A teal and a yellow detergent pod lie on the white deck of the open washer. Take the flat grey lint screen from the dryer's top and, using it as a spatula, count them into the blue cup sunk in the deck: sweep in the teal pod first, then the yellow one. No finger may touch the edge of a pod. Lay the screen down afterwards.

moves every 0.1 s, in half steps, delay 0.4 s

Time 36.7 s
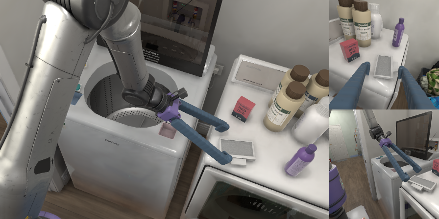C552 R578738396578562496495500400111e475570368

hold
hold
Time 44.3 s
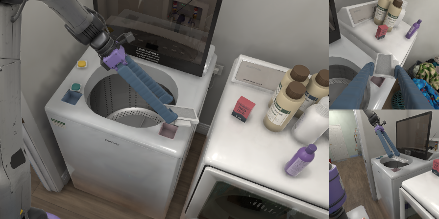C552 R518718422565575489515472405081e437557362

R395486535490472521500
R399484535490470523500
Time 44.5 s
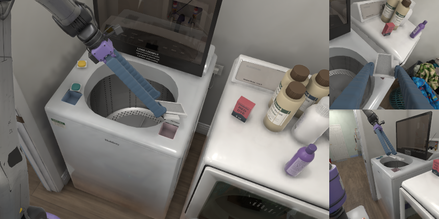C552 R506716426562578490524469408081e433557360

R401486534492470525500
R406484534492470525500
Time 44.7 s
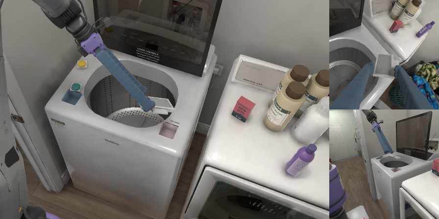C552 R498715428559580491532467411081e431556359

R410486534492470525500
R415488537492470525500
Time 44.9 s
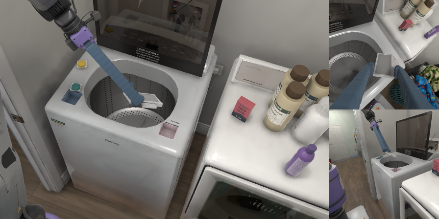C552 R483714433553585495547466418081e427554355

R419490537490470527500
R421488539490470527500
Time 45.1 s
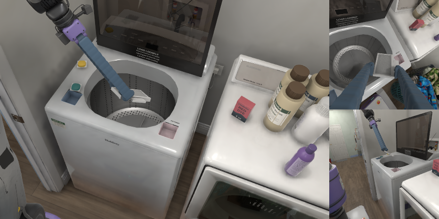C552 R473712436546589498558468425081e426553352

R423490542492470527500
R425492542490472525500
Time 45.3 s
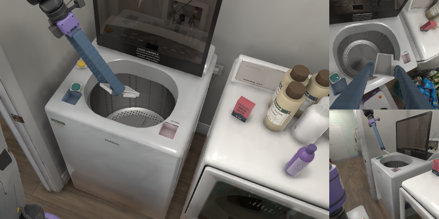C552 R463711440538592499568471433081e425552351

R428494546490472525500
R428496550488472527500
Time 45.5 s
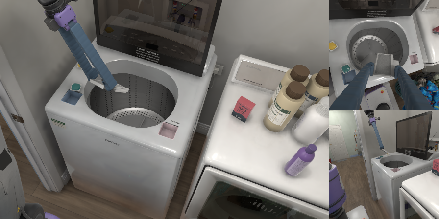C552 R455710444530595499578475443081e425553353

R430496550488474527500
R436498547488478525500
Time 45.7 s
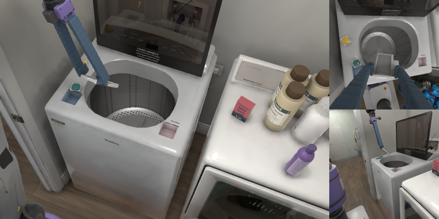C552 R446709449521598498586480452081e426554356

R445498543490480521500
R460498531493486517500
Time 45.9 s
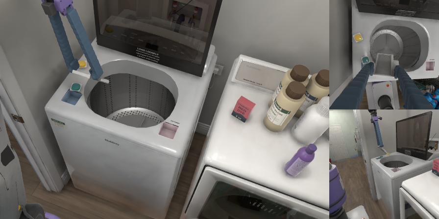C552 R440709453515599496590485460081e426555358

R474498520497492510500
R487498509
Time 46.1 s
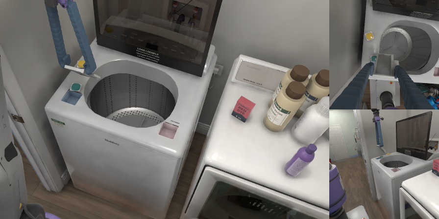C552 R431709459505599491595493471081e426561369

R496498500500498502500
hold
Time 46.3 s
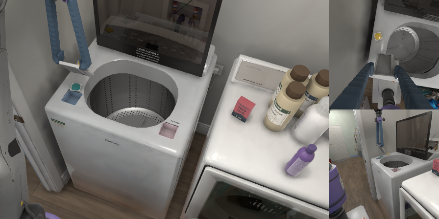C552 R426709463499599487597498477081e427565375

hold
R500504498
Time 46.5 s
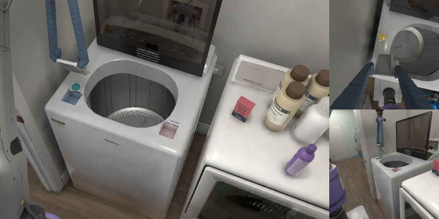C552 R424709465497599486598500478081e427566377

R500514498
R500528500
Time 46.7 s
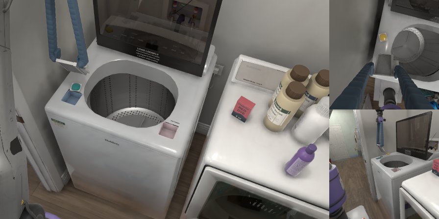C552 R425709465497599486598500479081e427566377

R502540498
R501544494
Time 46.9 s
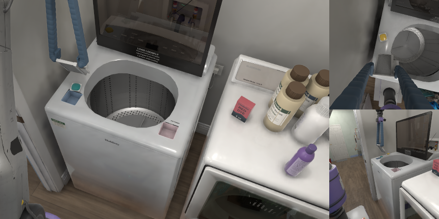C552 R425709465497599486598500479081e427566377

R499540488
R494524474
